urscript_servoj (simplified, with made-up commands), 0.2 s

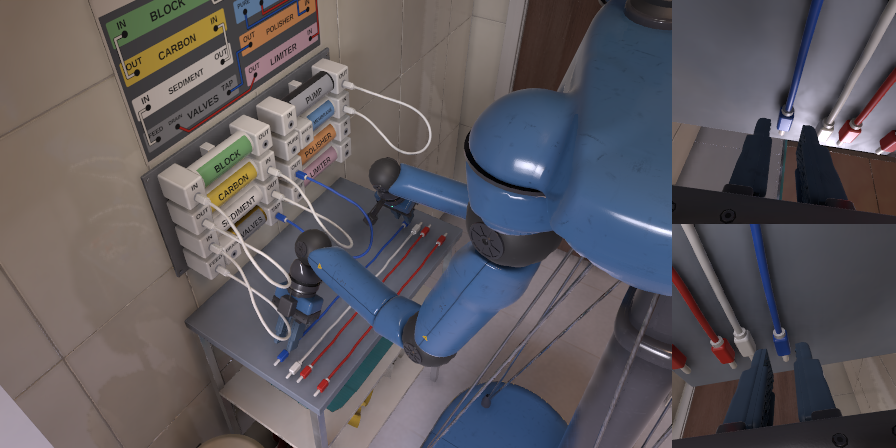R joints -10 9 86 -25 -99 98, 489 -236 784, 1 -43 -90, 100 0 1, 22. L joints -13 11 82 -31 -98 99, 495 236 783, 1 51 -86, -100 2 0, 25. Torso joints 683. Base. Camera -61 728 1831, 45 -56 -70, -81 -59 -5
right: servoj([-0.1827, 0.1587, 1.5022, -0.4413, -1.7236, 1.7050])
right: rq_move(196)
left: servoj([-0.2253, 0.1841, 1.4336, -0.5326, -1.7106, 1.7252])
left: rq_move(188)
set_torso([0.683])
set_base([0.000, 0.000, 0.0000])

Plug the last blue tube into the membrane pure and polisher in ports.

right: servoj([-0.1804, 0.1647, 1.4914, -0.4340, -1.7277, 1.7110])
left: servoj([-0.2245, 0.1891, 1.4251, -0.5316, -1.7123, 1.7335])
